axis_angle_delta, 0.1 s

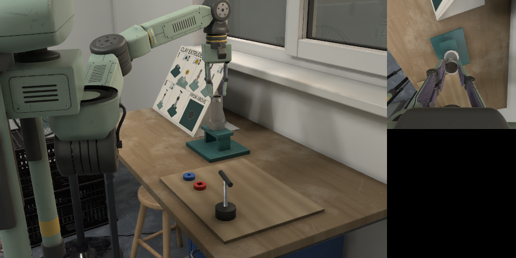R 595 488 204, 0 0 -100, 100 -2 0, 30. Base. Camera 297 -806 540, 16 93 -33, 98 -18 -3

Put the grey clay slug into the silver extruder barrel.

position: 0.0 0.0 0.0; gripper: 4.1
base: 0.0 0.0 0.0
